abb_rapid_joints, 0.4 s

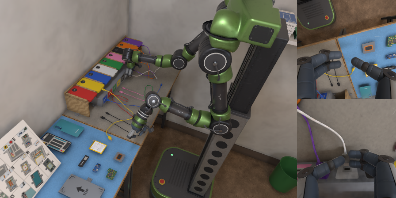R joints -7 25 63 -42 -91 -82, 619 -235 36, 4 -4 -100, -1 100 -4, 6, tips 0 -12 129, 12 12 130, -12 12 131. L joints 12 -26 133 -33 -81 -123, 327 331 122, 8 1 -100, 34 94 3, 18, tips 0 18 129, 12 -17 131, -12 -17 131. Torso joints 749. Base. Camera 83 1015 1063, 21 -70 -68, -93 -36 9
T_ROB_R: MoveAbsJ [-7.1,24.8,63.2,-42.4,-91.2,-82.1], vmax, fine, tool0;
T_ROB_R: g_MoveTo 6.5;
T_ROB_R: Set_thumb [0.0,-11.9,128.6];
T_ROB_R: Set_index [11.5,11.8,130.3];
T_ROB_R: Set_middle [-11.5,11.6,130.5];
T_ROB_L: MoveAbsJ [11.7,-25.9,133.1,-33.2,-80.7,-122.8], vmax, fine, tool0;
T_ROB_L: g_MoveTo 18.5;
T_ROB_L: Set_thumb [0.0,18.2,129.2];
T_ROB_L: Set_index [11.5,-17.3,130.7];
T_ROB_L: Set_middle [-11.5,-17.5,130.9];
Set_torso [749.0];
Set_base [0.0,0.0,0.0];

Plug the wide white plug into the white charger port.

T_ROB_R: MoveAbsJ [-6.9,27.7,58.8,-42.1,-90.3,-81.6], vmax, fine, tool0;
T_ROB_R: g_MoveTo 0.0;
T_ROB_R: Set_thumb [0.0,7.1,113.5];
T_ROB_R: Set_index [11.5,-3.2,121.4];
T_ROB_R: Set_middle [-11.5,-5.4,119.5];
T_ROB_L: g_MoveTo 18.3;
T_ROB_L: Set_thumb [0.0,18.3,129.1];
T_ROB_L: Set_index [11.5,-16.6,130.8];
T_ROB_L: Set_middle [-11.5,-17.6,130.8];
